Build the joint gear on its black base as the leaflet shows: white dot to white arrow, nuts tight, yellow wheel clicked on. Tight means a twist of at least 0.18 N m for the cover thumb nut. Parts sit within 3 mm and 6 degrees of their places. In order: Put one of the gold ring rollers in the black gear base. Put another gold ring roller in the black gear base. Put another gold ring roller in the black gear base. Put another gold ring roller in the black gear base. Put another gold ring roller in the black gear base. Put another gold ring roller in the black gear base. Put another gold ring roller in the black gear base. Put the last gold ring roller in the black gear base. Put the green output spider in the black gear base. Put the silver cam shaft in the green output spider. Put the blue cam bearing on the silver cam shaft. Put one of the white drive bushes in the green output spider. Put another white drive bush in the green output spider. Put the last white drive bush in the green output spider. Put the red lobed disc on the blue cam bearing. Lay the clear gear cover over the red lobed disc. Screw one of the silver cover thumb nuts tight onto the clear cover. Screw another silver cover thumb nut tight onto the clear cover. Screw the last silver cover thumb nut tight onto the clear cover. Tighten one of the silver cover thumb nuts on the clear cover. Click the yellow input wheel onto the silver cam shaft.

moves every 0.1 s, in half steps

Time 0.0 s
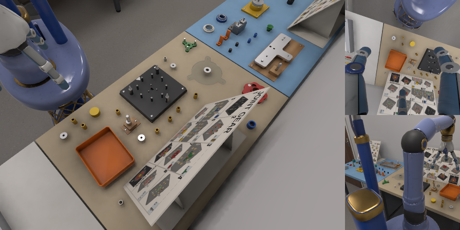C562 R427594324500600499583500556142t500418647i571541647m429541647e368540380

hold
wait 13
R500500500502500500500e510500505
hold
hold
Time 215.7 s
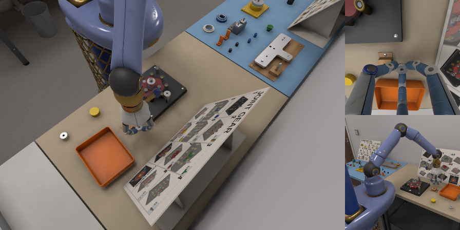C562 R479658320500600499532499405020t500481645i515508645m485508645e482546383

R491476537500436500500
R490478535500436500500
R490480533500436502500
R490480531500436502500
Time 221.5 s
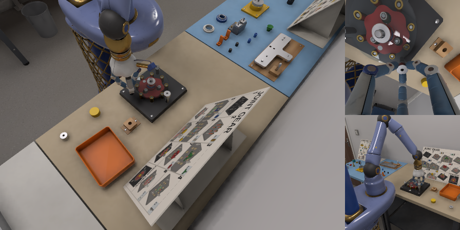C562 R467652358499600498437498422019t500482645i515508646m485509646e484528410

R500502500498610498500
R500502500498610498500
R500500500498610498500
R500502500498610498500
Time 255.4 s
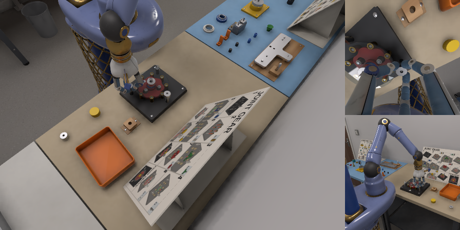C562 R467653357499600497405499533016t500483645i512501644m490516645e498536411

Rt501521488i469509485
R503498510500504500500t501523486i471504484m516462477
Rt501525485i472501483m517462476
Rt501525485i471501483
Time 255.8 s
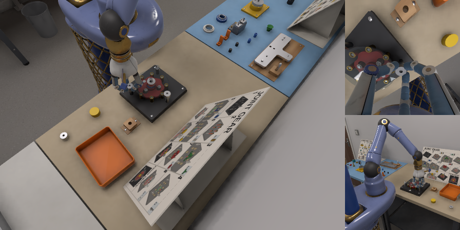C562 R467653357498600497407500537017t500482646i511505645m489515645e499537412

R503498510502506498500t501525485m517462475
R503498508502530498500t501525486i473496483
R504498504500552500500t501526485i487479486m516464477
R498500498500540502500t501526485i499482495m521484484
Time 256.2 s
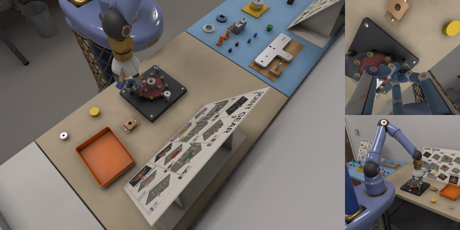C562 R469653358498600497418500558013t500487644i487503631m489487636e501538413

R490500503500516500500t500521488m523506491
Rt500518491i502493501m521507494
Rt500517491i502494500m518507494
R490500503t500515491i503496502m514506496
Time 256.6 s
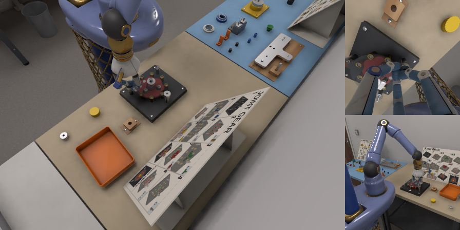C562 R469653358499600497421501561009t500487646i491502634m491489639e502539413

R490500503502490500500t500509494i509499505m508509499
R490500503502484502500t500496499i521506510m496516505
R490502503500480502500t500489500i530511512m486521507
R490502503500480502500t500488501i532512512m484523508
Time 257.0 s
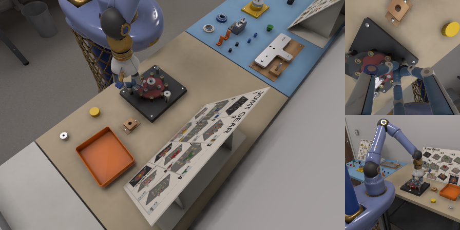C562 R468652358499600497415501552011t500480645i502504637m485495641e501538413

R492506503500482502500t500490502i532514511m483525509
R496508500500484500500t500496501i531515510m488518504e500504496
R498508500502488500500i533517511m498506501e502506496
Ri534518511m503499499e500504494
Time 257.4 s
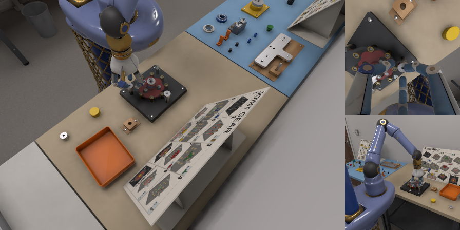C562 R468652359499600498410500545032t500473647i511506639m473517647e500537413

Ri536519511m505496499
Ri537520511
R494508496i539521510
R492490497500496500500i540522510
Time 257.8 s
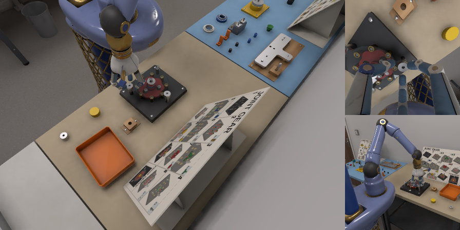C562 R468651358499600497410500544045t500473646i533518648m477514647e500537414

R485474493500488500500i534518508
R463466483502470500500i489494499
R437476466502454500500i476487497
R427492455502442500500i477488496
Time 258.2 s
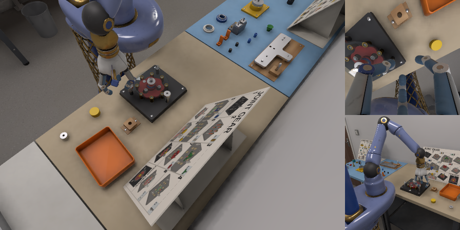C562 R458646353500600498402500521044t500473646i532517649m477513647e493534410

R429502455502436502500
R437506454500436502500
R441508454500436500500i498499500
R443508454500436500500e456512447
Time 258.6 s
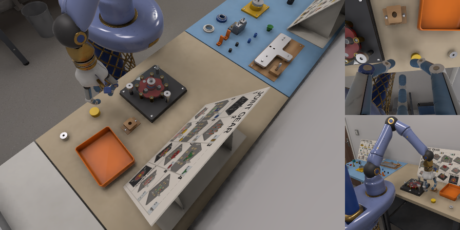C562 R444647343499600499404499473038t500473646i524514647m477513647e482534398

R445508454500436500500e458514449
R449508454500434500500i499500500e457514453
R448508452500436500500
R448510452500436500500
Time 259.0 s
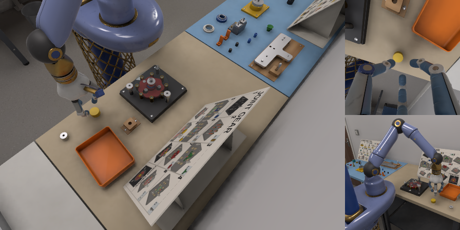C562 R433649333499600500427499432038t500473646i523514647m477513647e473538387

R448510450500436498500
R444512450500436498500
R442512446498436500500
R444516444498440500500
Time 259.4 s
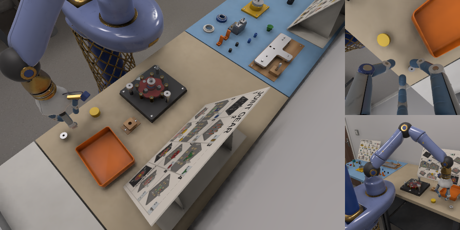C562 R421652322500600500466500406038t500473646i523514647m477513647e462543378

R446520446498446498500
R455524457498458498500
R466522470498470500500
R485514485498484500500
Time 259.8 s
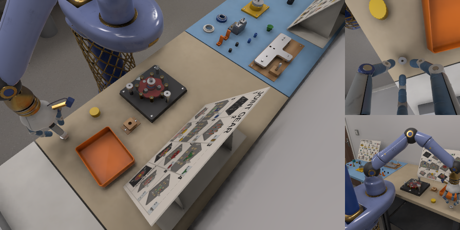C562 R413656313501600500494501400038t500473646i523514647m477513647e452551370

hold
R500500500
hold
R500502500
R500514502
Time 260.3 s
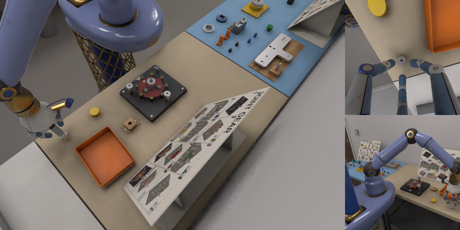C562 R413657313501600500494500400038t500473646i523514647m477513647e451551370

R502528504500502502500
R502536504
R502536502
R500532502e503520488
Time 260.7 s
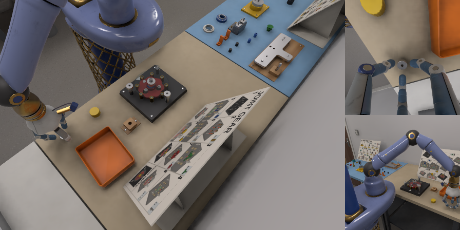C562 R413663314500600500493500400038t500473646i523514647m477513647e451554368

R500526502
hold
R498504500
R500500500
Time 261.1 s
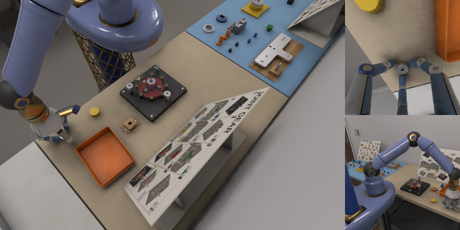C562 R413667314500600500493500400038t500473646i523514647m477513647e451557367

hold
hold
hold
Rt500505500i495497500m504498500
Rt500510500
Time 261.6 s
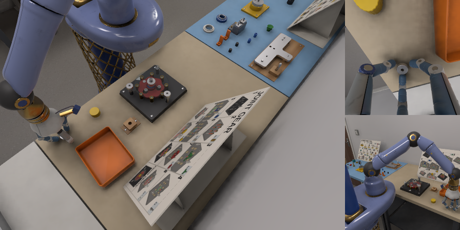C562 R413667314500600500493500400033t500476647i521512647m478513647e452557367

Rt500505500i495497500m504498500
Rt500505500i495497500m504497500
Rm504497500
Rt500501500i499499500m501499500
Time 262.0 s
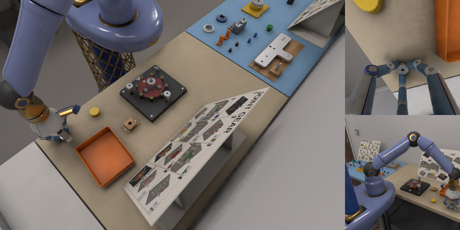C562 R413667314500600500493500400024t500481647i517510647m482511647e452557367

Rt500505497i492495496m507496496
Rt500511494i486492491m514492492
Rt500513494i483491490m516491491
Rt500513494i483490490m517490491
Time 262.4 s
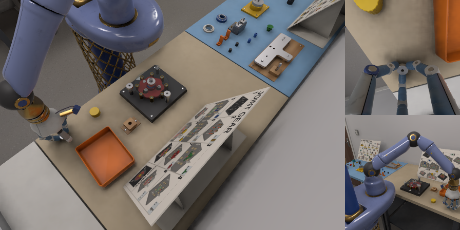C562 R413667314500600500493500400020t500483646i515509646m483509646e452557367

Rm518490490
Rt500513494
Rm518491490
R504490504500496500500
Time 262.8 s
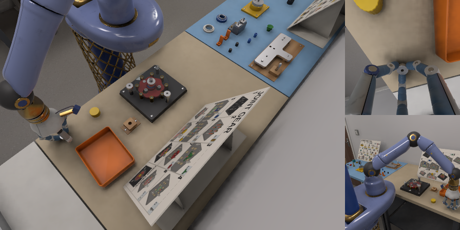C562 R413667314500600500494500400020t500483646i515509646m483509646e452557367

R513474511500488500500
R528464526500474500500
R547464541500456500500
R558470550500444500500
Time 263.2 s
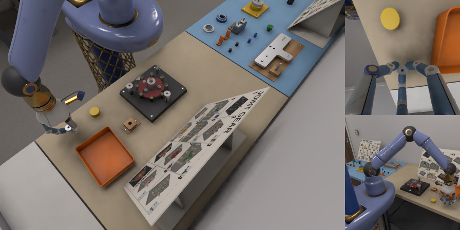C562 R420660320500600499518499402020t500483646i515509646m483509646e454548372

R560474554502440500500
R558476552502438498500
R556478550502436498500
R553482546500436500500
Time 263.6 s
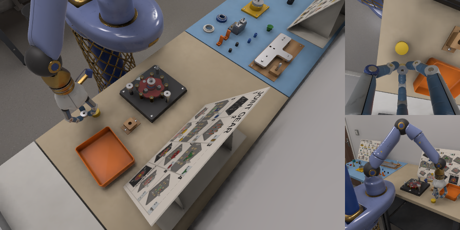C562 R432655331500600499560499420020t500483646i515509646m483509646e457537383

R551484544500438500500
R549484543500438500500
R547484543502438498500
R547484543502438498500
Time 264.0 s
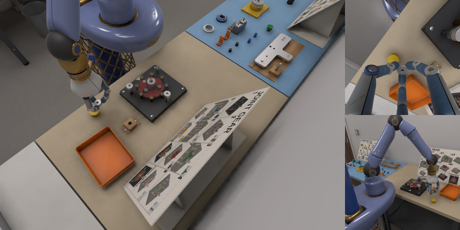C562 R443652340501600499589499455020t500483646i515509646m483509646e457529392

R547484541500436500500i485489491m518492490
R545486541500438500500
R545488541500438500500
R545488541500438500500
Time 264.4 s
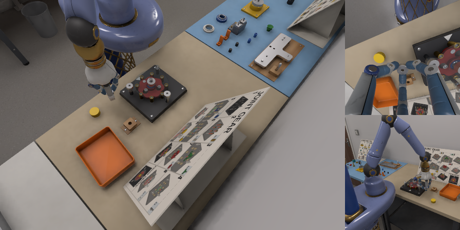C562 R453649349501600498600499500020t500483646i516508646m484510645e457524400

R547486541500436500500
R547486541500438500500
R547488543500438500500
R547488543500438498500t500514493i483491491m516490491
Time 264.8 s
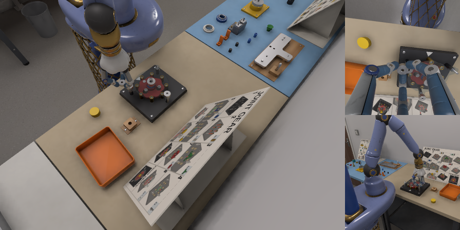C562 R462647357501600498592500540020t500483646i516508646m484510645e457520408

R549488545500438498500
R549488545500438500500
R551488546498438500500
R554488548498438500500
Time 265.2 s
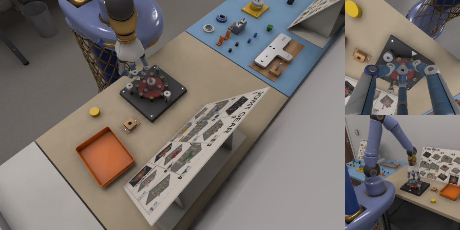C562 R474644368501600497559502581020t500483646i515508646m483509645e457518416

R556488552500438500500
R558490552500440500500
R560492552500444500500
R554498548500452500500
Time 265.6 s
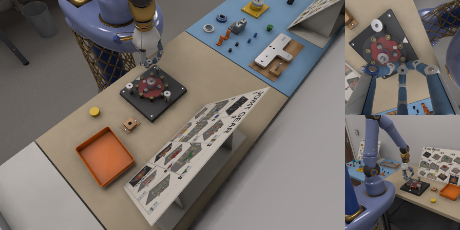C562 R485642378502600497524503597020t500483646i515508646m483509645e457516423

R543504537500464500500
R528508524500478500500
R511510509
R502508502502498498500
